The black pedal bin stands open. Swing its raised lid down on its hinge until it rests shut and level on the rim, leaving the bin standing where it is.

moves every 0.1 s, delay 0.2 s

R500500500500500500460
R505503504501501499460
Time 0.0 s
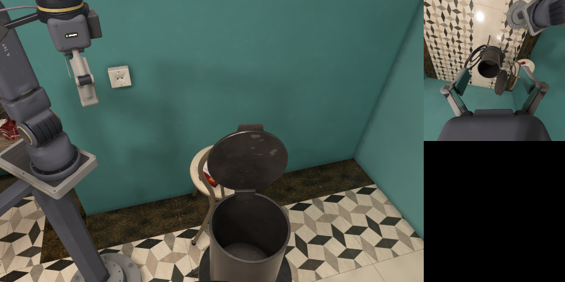C543 R446577368498600494453505588096e389549409

R513508511502502496460
R523515519503503493500
R532521526504503491500
R536524530505504489460
R538525531506505488460
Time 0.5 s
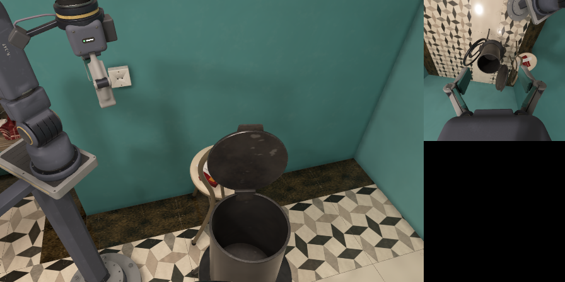C543 R454582375505600497456505590088e388549410

R538525531506505489460
R538525531506504489466
R538525531506504488500
R538524530505505488500
R538525530505505488500
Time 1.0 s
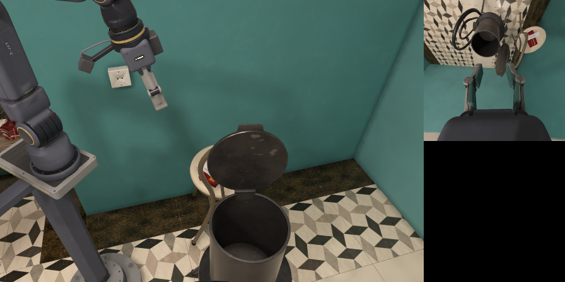C543 R475596391526597506465504594044e389549410

R538526530506505488500
R538526530506505488500
R537526530505504489500
R537526530505504489500
R537527528506505488500
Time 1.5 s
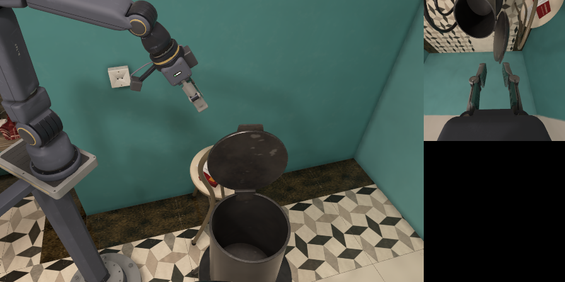C543 R496611407546588511475501597033e395549408

R537528527506505488500
R537529527505505488500
R531527522504504490500
R522523514504502492500
R513515507503501495500
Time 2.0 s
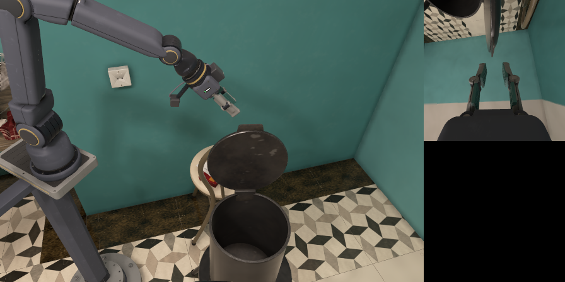C543 R517626422565575514483496599033e412551404

R505506502501501498500
hold
R500500500
hold
hold
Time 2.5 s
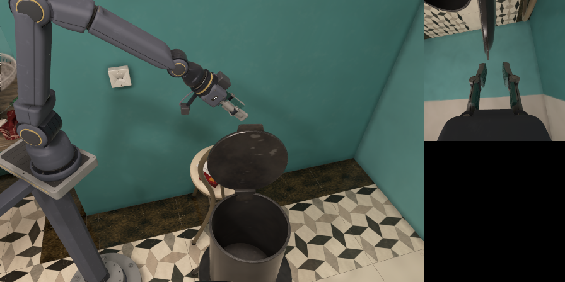C543 R522632425569571515485494599033e419553404

R501506499
R503515497
R505522494500500499500
R506524492501501498500
R505518487503503497500
R502509479504504495500
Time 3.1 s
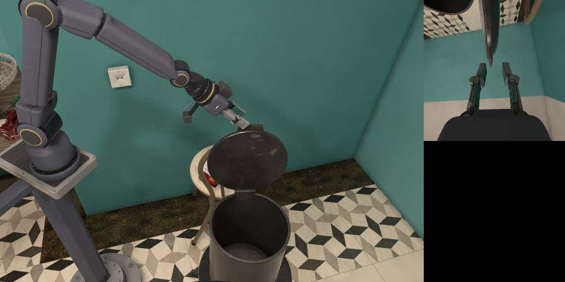C543 R523639423570570515485494599033e424554404

R500503471506506493500
R499502465508509492500
R500504462510511492500
R501507462511512492500
R501510463511512492500
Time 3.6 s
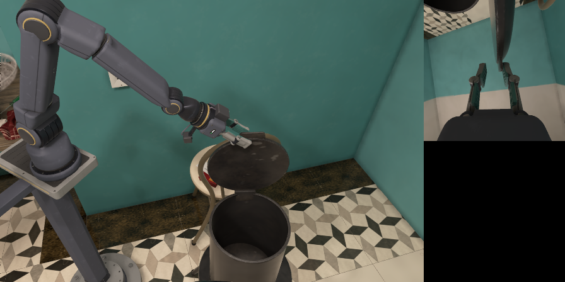C543 R524643408580559513496484599033e426556394

R501512464511512493500
R502514466512513495500
R502515468512513496500
R502517469512513496500
R502519470512512497500
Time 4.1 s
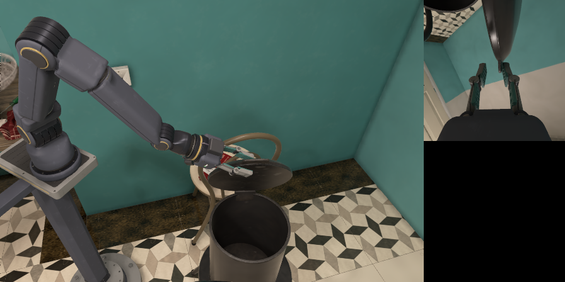C543 R524649388589546504516462591033e430562380

R502520471512512498500
R502521473513513499500
R502523474513513499500
R502524475513512500500
R502525477513512500500
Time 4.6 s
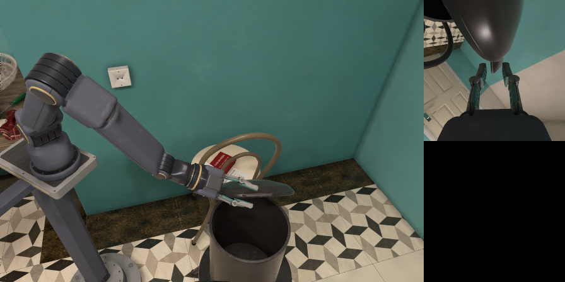C543 R525660372591542493534440573033e436572368

R502526479513512501500
R502527481514511502500
R502528482514511502500
R502529484514511502500
R502530486514511502500
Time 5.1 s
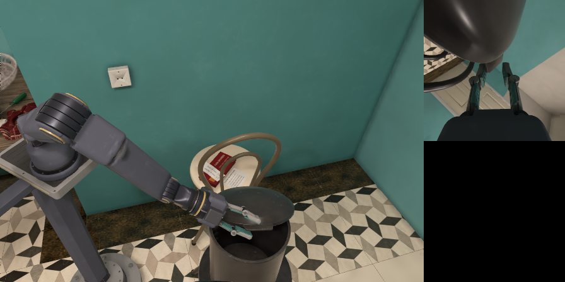C543 R526675360587546484548425546033e439584357

R501531487514511503500
R501531489514510504500
R500531491514510504500
R500530493514509504500
R500526496512507503500
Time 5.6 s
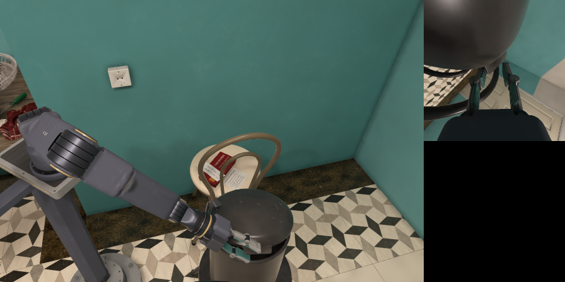C543 R527693352581555480558419513033e442597349

R500519498508506502500
R499512499505504502500
R500506499503502501500
R500504499502501501500
R500503500502501501500
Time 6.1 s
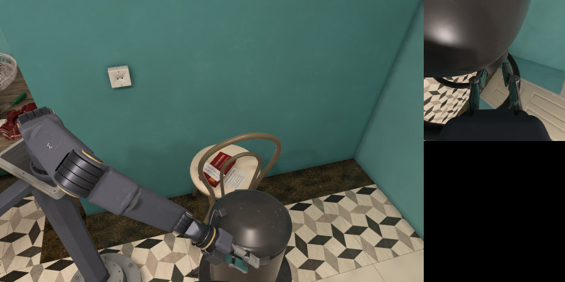C543 R526704351576562481562422492033e443607346

R500503500
R500503500501501500500
R500503500502501500500
R500504500502501501500
R500504500502501501500
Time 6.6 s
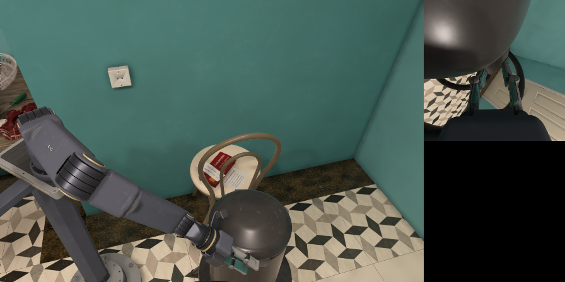C543 R526706350575563482562422489033e443608346

R500504500
R500502500501501500500
hold
hold
R494493501500500500540
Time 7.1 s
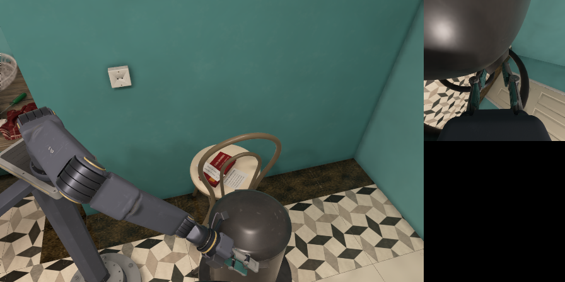C543 R526707350575564482562423485033e443610345

R486485503500500500540
R481476504500500500540
R479467504500500500540
R480462504500500500540
R482462504500500500540
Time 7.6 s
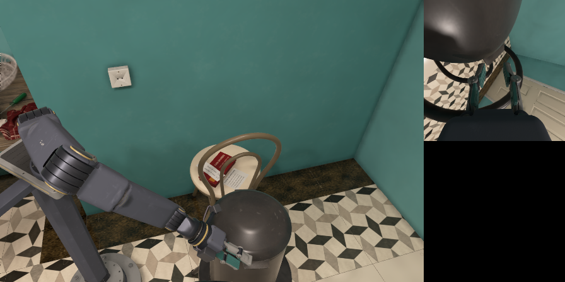C543 R521701351575564482562423485037e440603345

R487468503501500500540
R492476502501500500535
R496487500
hold
R500500500
